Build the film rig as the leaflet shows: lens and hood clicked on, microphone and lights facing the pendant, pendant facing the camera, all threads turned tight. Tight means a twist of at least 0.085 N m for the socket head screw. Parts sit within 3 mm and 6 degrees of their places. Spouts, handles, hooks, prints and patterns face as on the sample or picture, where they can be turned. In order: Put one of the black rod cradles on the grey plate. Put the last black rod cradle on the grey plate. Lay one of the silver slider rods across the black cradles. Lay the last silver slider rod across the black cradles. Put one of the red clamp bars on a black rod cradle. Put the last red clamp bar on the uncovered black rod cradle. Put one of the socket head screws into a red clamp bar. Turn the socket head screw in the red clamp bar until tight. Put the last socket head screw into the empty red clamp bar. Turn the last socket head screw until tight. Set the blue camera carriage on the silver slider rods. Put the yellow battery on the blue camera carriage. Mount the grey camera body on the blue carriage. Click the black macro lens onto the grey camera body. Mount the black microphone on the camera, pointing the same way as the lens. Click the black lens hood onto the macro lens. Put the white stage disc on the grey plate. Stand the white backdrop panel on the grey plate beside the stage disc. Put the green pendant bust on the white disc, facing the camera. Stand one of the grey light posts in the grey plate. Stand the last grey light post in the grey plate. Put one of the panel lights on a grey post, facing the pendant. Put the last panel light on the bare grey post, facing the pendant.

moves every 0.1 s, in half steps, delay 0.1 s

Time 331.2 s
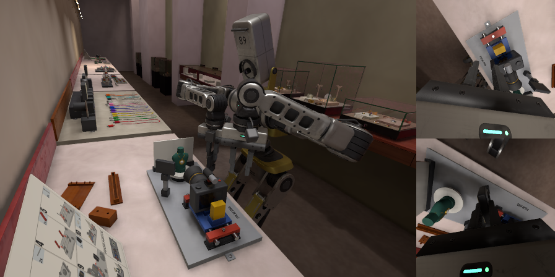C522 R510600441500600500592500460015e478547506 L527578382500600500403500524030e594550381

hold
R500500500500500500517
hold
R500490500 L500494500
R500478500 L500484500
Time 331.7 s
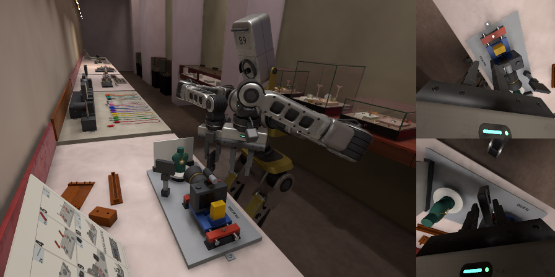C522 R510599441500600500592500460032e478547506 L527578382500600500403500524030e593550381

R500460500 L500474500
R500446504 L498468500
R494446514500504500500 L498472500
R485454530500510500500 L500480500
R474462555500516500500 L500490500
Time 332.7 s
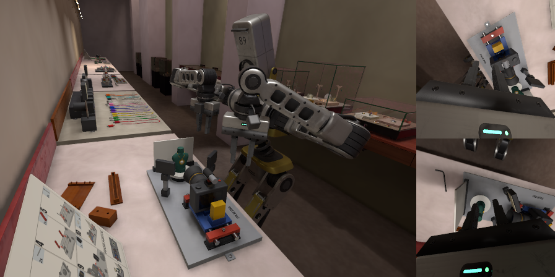C522 R497580469499600499577500436032e466537533 L527571382500600500403500524030e591548381

R451494609502532500500
R451496609502532500500
R451498607500532500500e495510622
R451500607500534500500e507512622
R451504609502534500500e517518621
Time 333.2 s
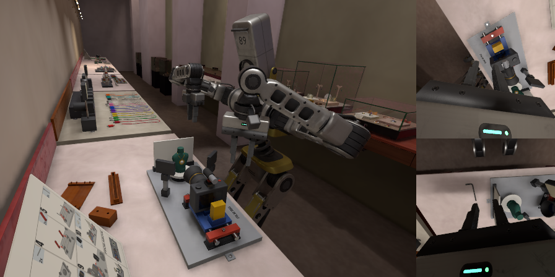C522 R484578498499600499554499416032e463540565 L527571382500600500403500524030e591548381

R451506609502532498500e525528617
R451508607502530498500e533532613
R451514605502532500500e543530607
R453518603502532500500
R455522599502530500500
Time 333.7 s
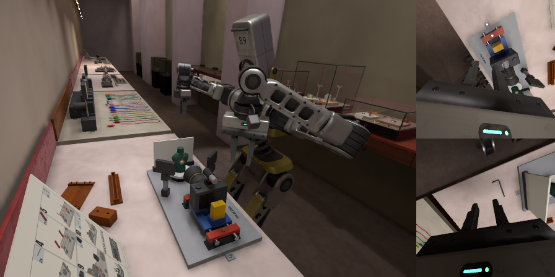C522 R472581527500600500527500404032e473548596 L527571382500600500403500524030e591548381

R462528583502524500500
R470532563500518500500
R483530538500512502500
R491524518
hold
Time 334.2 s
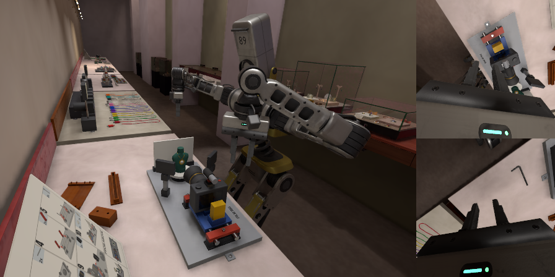C522 R465588541500600500512500401032e483554608 L527571382500600500403500524030e591548381

hold
R500500500
hold
hold
hold
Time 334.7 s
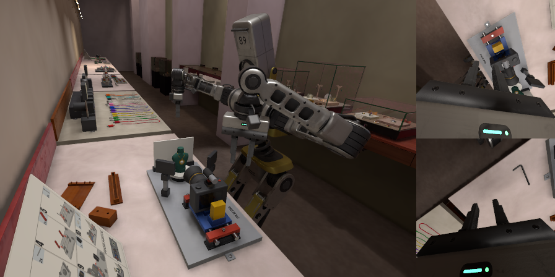C522 R465589542500600500512500401032e483555608 L527571382500600500403500524030e591548381

hold
hold
hold
hold
hold
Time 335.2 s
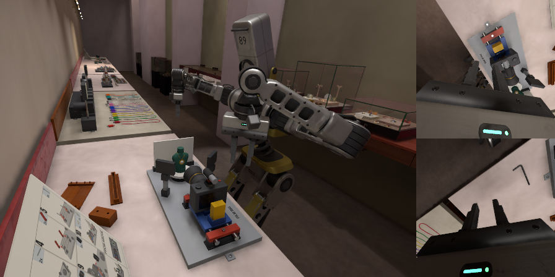C522 R465589542500600500512500401032e483555608 L527571382500600500403500524030e591548381

done
